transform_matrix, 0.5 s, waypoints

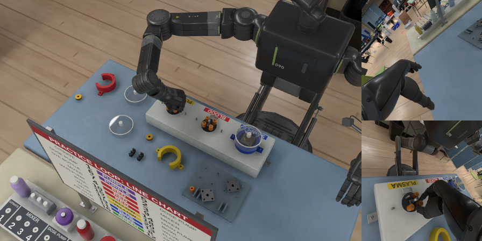R 408 -322 89, 0 0 -100, -69 73 0, 4, tips 15 33 124, 16 59 125, 7 44 66, -10 41 58, -22 41 53. L 439 327 180, 0 0 -100, -100 0 0, 96, tips 15 12 123, 21 -106 124, 4 -106 125, -13 -107 122, -28 -104 102. Base. Camera 1130 148 1200, -50 -31 -81, -53 85 0
right matrix: -0.725 -0.688 -0.004 0.408 -0.688 0.725 -0.001 -0.322 0.003 0.002 -1.000 0.089; gripper: 0.004; thumb: 0.015 0.033 0.124; index: 0.016 0.059 0.125; middle: 0.007 0.044 0.066; ring: -0.010 0.041 0.058; little: -0.022 0.041 0.053
left matrix: 0.001 -1.000 -0.001 0.439 -1.000 -0.001 0.000 0.327 0.000 0.001 -1.000 0.180; gripper: 0.096; thumb: 0.015 0.012 0.123; index: 0.021 -0.106 0.124; middle: 0.004 -0.106 0.125; ring: -0.013 -0.107 0.122; little: -0.028 -0.104 0.102
base: 0.000 0.000 0.000

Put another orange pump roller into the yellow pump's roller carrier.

right matrix: -0.725 -0.689 -0.004 0.409 -0.689 0.725 -0.001 -0.322 0.003 0.002 -1.000 0.085; gripper: 0.005; thumb: 0.015 0.031 0.124; index: 0.016 0.060 0.125; middle: 0.007 0.044 0.065; ring: -0.010 0.042 0.058; little: -0.021 0.041 0.053
left matrix: 0.001 -1.000 -0.001 0.439 -1.000 -0.001 -0.001 0.327 0.001 0.001 -1.000 0.180
